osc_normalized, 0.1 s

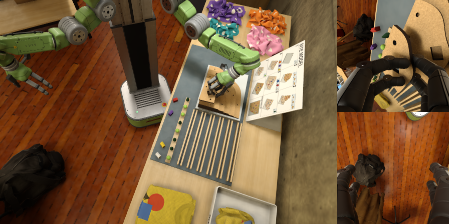R 268 -549 222, 0 0 -100, 54 84 0, 126, tips 18 -74 147, 18 74 147, -18 74 147, -18 -74 147. L 490 273 135, 0 -62 -79, 21 77 -60, 0, tips 19 23 146, 18 16 121, -18 14 125, -18 25 147. Base. Camera 943 -100 1028, -41 14 -90, 29 96 1

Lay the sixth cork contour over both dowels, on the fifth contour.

[0.000, 0.000, 0.000, 0.000, 0.000, 0.000, -1.00, 0.000, 0.000, 0.000, 0.000, 0.000, 0.000, 0.000, 0.000, 0.000, 0.000, 0.000, 0.000, 0.001, 0.001, -0.027, 0.027, -0.016, 0.000, 1.00, 0.000, 0.000, 0.000, 0.000, 0.000, 0.000, 0.000, 0.000, 0.000, 0.000, 0.000, 0.000, 0.000, 0.000, 0.000]
